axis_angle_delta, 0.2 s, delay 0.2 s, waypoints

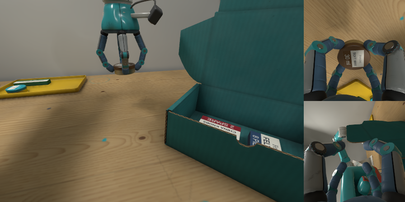R 475 -172 289, 4 99 -10, -74 -4 -67, 46, tips 0 -30 123, 29 0 124, 0 30 123, -29 0 123. L 398 284 118, 0 1 -100, -67 -74 -1, 47, tips 0 30 123, 31 0 122, 0 -31 123, -30 0 122. Base. Head 32 29. Camera 155 49 200, 74 47 -48, 53 -85 0

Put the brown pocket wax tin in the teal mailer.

right position: 0.0 0.0 0.0; gripper: 4.6; thumb: 0.0 0.0 0.0; index: 0.1 0.0 -0.1; middle: 0.0 0.0 0.0; ring: 0.0 0.0 0.0
left position: 0.7 -5.3 0.3; rotation: 0.00 0.01 -1.00 4.0; gripper: 3.3; thumb: 0.0 -1.5 -0.6; index: -2.2 0.0 -0.9; middle: 0.0 2.3 -0.9; ring: 2.3 0.0 -0.9
base: 0.0 0.0 0.0
head: -0.2 0.1
